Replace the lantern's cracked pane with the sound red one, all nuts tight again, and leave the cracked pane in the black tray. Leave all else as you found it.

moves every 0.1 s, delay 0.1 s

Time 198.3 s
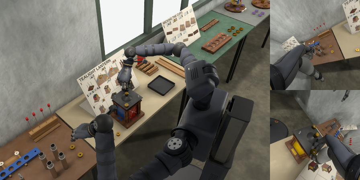C545 R483775532499600500466500406017t515529624i525560626m507562625r490543556l478542551e566730572 L445735408500600500589500455096t515512623i521394624m504394625r487393622l472396602e475745344

R500500501500544499500t500496500i499504500m500503500e526483505
R500500500499545500500t500497500
R500499499499542501500t500499500e516483501
R500500500500540500500i500503500m500501500r500498502l500499502
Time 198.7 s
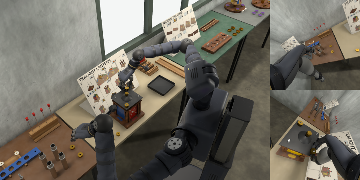C545 R483775533501600500416501446026t515525624i524566626m507567626r490543556l478542551e576725574 L445735408500600500589500455096t515512623i521394624m504394625r487393622l472396602e475746344

R500500500500540500500r500499504
R500500499500540500500r500498507l501498505e492483495
R500499500500542500500l501499503
R500499500500546500500i500499500r500499503
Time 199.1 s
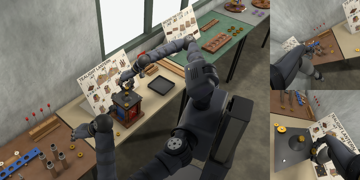C545 R483775533500600500400500502028t515525624i524568626m507567626r490542560l478541554e577718573 L445735408500600500589500455096t515512623i521394624m504394625r487393622l472396602e475745344

R499500500500550499500r500500502l501499503e463486486
R499500500500553499500r500500502
R499500500501555499500e452487477
R500501500501555499500r500500502l500500502
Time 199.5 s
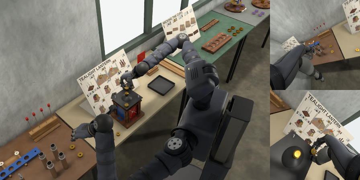C545 R483774533500600499426501567027t515525624i524568626m507567626r490541564l479539558e563712568 L445735408500600500589500455096t515512623i521394624m504394625r487393622l472396602e475745344

R500500499501554499500e455493472
R500501499500554499500r500499501e460487468
R501500499500554498500e465477463
R501500499500554498500e470479464
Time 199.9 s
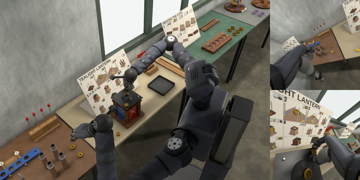C545 R483775533499600499497501600027t515525624i524567626m507567626r490541566l479539559e545708556 L445735408500600500589500455096t515512623i521394624m504394625r487393622l472396602e475745344

R500499499500551499500e476486469
R500500500500542500500e483495479
R500499501500529500500e490498487
R500500500500514500500
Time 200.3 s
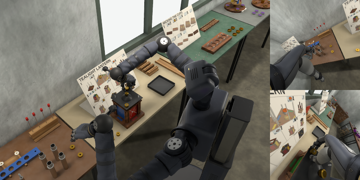C545 R483775533500600500565500576027t515525624i524567626m507567626r490540566l479539560e535702544 L444735408500600500589500455096t515512623i521394624m504394625r487393622l472396602e475745344

hold
hold
hold
R501500501t500505500i500493500m499494500
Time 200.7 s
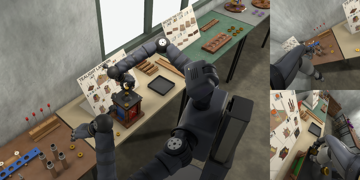C545 R483775533500600500574500567027t515525624i524567626m507567626r490540566l479539560e534701542 L445735408500600500589500455096t515512623i521394624m504394625r487393622l472396602e475746344

R501500501499499500500
R500499500499498500500t500505500i500493499m500494499
R500500500500498500500t500499500i500495500m500494500
R500500500500496500500t500503499i499496499m500498499
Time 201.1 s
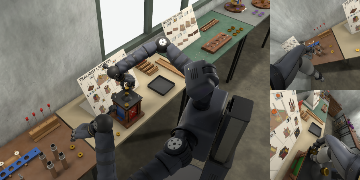C545 R483775533500600499573501568020t515528625i524562626m506563626r490540566l479539560e534701543 L445735408500600500589500455096t515512623i521394624m504394625r487393622l472396602e475746344

R500500500500493500500t500509498i499494498m500496498r500500499l500500499
R499500499500486500500t501515496i499493497m500495497r500500497l500500497
R499500500500477500500t501515496l501500497
R500499500500463500500m500494498r500500497e515488508
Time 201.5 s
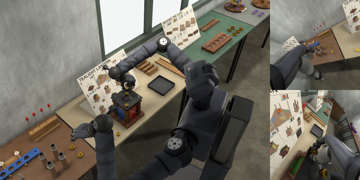C545 R483775533500600499567500574018t515528624i524561626m506561625r490540565l479539559e535701543 L445735408500600500589500455096t515512623i521394624m504394625r487393622l472396602e475746344

R501499500500452500500t501512496i498493498m500494497r500500497l501501497
R501499500500447501500
R500499501500447501500t500512497r500500497e534493524
R500499501500447500500r500500497l500500498
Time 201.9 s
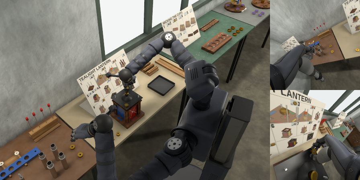C545 R483775533500600500504500600016t516529624i524560626m506561625r490540561l479540555e544697549 L444735408500600500589500455096t515512623i521394624m504394625r487393622l472396602e475745344

R500499500500446500500e541503528
R501499500500446500500m500495498r500501498l500500498
R501500500499447501500e546514528
R501500501499450501500
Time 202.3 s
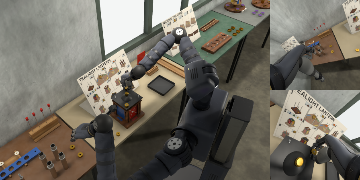C545 R483775533501600500431501572016t516529624i524560626m506561625r491540558l479540553e561698561 L444735408500600500589500455096t515512623i521394624m504394625r487393622l472396602e475745344

R501499501500453501500r499501499l500501499
R501500501500458500500
R500500501499462500500e516511508
R500499501499465500500t498512497r500501499l500501499e511518509
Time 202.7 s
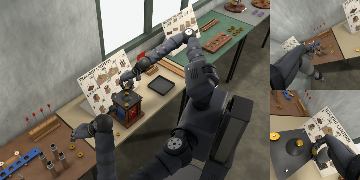C545 R483775533500600501400500510016t516530624i524561626m506562625r490541557l479541551e575705569 L444735408500600500589500455096t515512623i521394624m504394625r487393622l472396602e475746344

R500499501499465500500e507532512
R500500501499464500500e500540511
R500500502499464500500e494541508
R500500502499460500500e485541504
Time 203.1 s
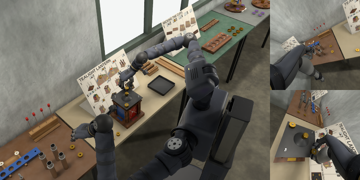C545 R483774532500600501409500458016t516530624i524561626m506562625r490542556l478542551e578716573 L445735408500600500589500455096t515512623i521394624m504394625r487393622l472396602e475746344

R500500502499454499500
R500500501499455499500
R499500501498462499500
R499499501498475499500
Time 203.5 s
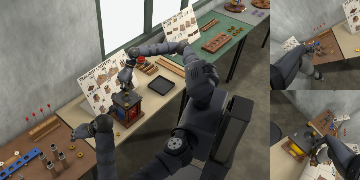C545 R483774533499600501452501412016t516530624i524561626m506562625r490542556l478542551e569729573 L445735408500600500589500455096t515512623i521394624m504394625r487393622l472396602e475745344

R500499501499489499500
hold
hold
R500500500500504499500t499508498i499494498m500495498r500501500
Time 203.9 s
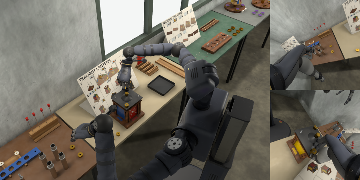C545 R483774533500600500474500404016t516531624i524561626m506562625r490542556l478542551e563730571 L445735408500600500589500455096t515512623i521394624m504394625r487393622l472396602e475745344

R500500500500508499500t500503499i500498499m500498499
R500500501499517500500t500499500i500501500m500501500r500499500
R500500501499527500500t500498500i500503500m500502500r500499500e520494506
R500500501500537499500t500497500i499503500m500503500
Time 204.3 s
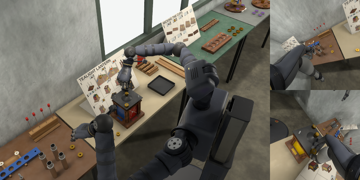C545 R483774533500600500466500406018t516530624i525562626m507563625r490543556l478542551e566730572 L445735408500600500589500455096t515512623i521394624m504394625r487393622l472396602e475745344

R500500500500543499500t500496500i499504500m500504500e526485505
R500499499500544500500t500497500i499505500m500504500r500500503l500499503
R500499499500542501500t500499500i499503500m500502500r500499503e516483501
R500500499499540501500r500499507l501498506
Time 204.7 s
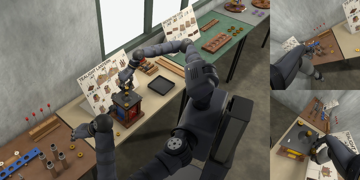C545 R483774533501600500416501445027t516526624i524567626m507567626r490542557l478541551e576724574 L445735408500600500589500455096t515512623i521394624m504394625r487393622l472396602e475745344

R500500499499540500500l500499503e500483497
R500500500500541499500
R500499500500542500500r500500502l500500502e484484493
R500500500500546500500r500500502
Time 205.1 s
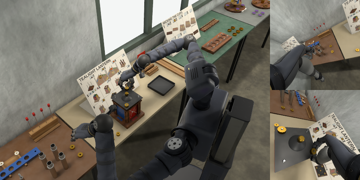C545 R483774533500600499400500502028t516526624i523569626m507568626r490541563l478540556e577718573 L445735408500600500589500455096t515512623i521394624m504394625r487393622l472396602e475745344

R500500500501550499500r500500502e462485485
R499500500501553499500r500500502l500500502
R499500500501554499500e453486477
R499500500500555499500
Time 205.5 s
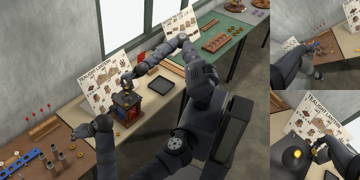C545 R483774533500600499426500567028t516526624i523569626m507568626r490540565l478540558e563712568 L445735408500600500589500455096t515512623i521394624m504394625r487393622l472396602e475746344

R500500500500555499500l501499501e456494473
R501501499500554499500e460489469
R501501499500554498500e465480464
R500499499500554498500e470479463
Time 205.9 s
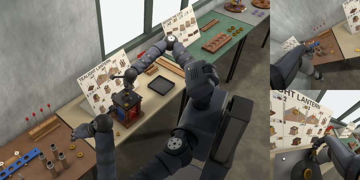C545 R483775533499600499497501600028t515526625i523569626m507568626r490540566l479539560e545707556 L445735408500600500589500455096t515512623i521394624m504394625r487393622l472396602e475745344

R500499499500551499500e475486468
R500499499500541499500e483494478
R500499500500529499500
R500500501500515500500
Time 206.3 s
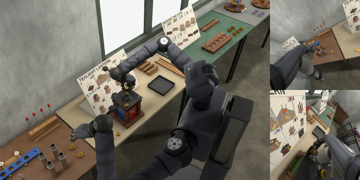C545 R483774533500600500564500576028t515526625i523569626m507568626r490540566l479539560e535701544 L444735408500600500589500455096t515512623i521394624m504394625r487393622l472396602e475746344

hold
hold
Rt500502500i500496500m500498500
R500500500500498500500t500505500i500493500m500494500
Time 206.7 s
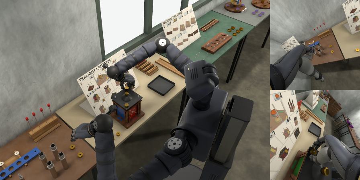C545 R483774533500600500574500567028t515526625i523569626m507568626r490540566l479539560e534702543 L445735408500600500589500455096t515512623i521394624m504394625r487393622l472396602e475746344

Ri500493500
R501500500500498500500t499505500i500492499m500494500
R501500500500496500500t499500499i500492499m500499499
R500500500500493500500t500503499i500497499m500498499
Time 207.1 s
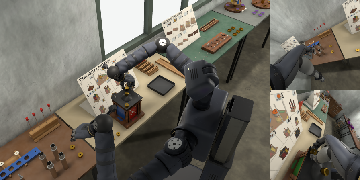C545 R483774533500600500573500569019t516529625i524561626m507563626r490540566l479539560e534702543 L444735408500600500589500455096t515512623i521394624m504394625r487393622l472396602e475746344

R500500499500486500500t500508498i499497499m500497499r500500499l500501499
R500499499500477500500t501514497i499495498m499494498r500500497l500500497
R500499500500463500500t501515496i499493498m499493498l501500497e515488508
R501500500500452500500t500514496i499492497m499493497r500500497l501500497
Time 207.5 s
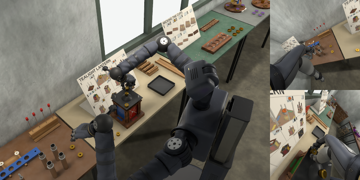C545 R483774533500600500556500583017t516529624i524561626m507562626r490540565l479539559e536701544 L444735408500600500589500455096t515512623i521394624m504394625r487393622l472396602e475746344

R501500500500447500500m500493497r500500497l501501497
R501500501500446500500e534493524
R501499501500446500500r500500497l500500498
R501499500500447500500m500494498r500500497l500500498
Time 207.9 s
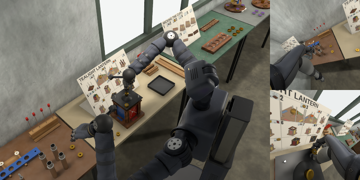C545 R482775533500600500484500599016t516529625i524559625m506561625r491540561l479540555e547696552 L444735408500600500589500455096t515512623i521394624m504394625r487393622l472396602e475746344

R501499501499447501500e546510530
R502499501499447501500r499501497l500501498
R502500501500449501500e542516523
R501500502500453500500
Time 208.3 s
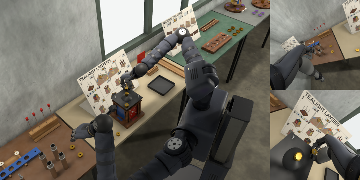C545 R483774532501600500418501557016t517530624i524560625m506562626r490540558l479540553e565700564 L444735408500600500589500455096t515512623i521394624m504394625r487393622l472396602e475746344

R501499502499457500500t499514496r500501499l500501499
R500500502499461501500
R500500502499464501500
R500499502499465500500r500501499e505531511
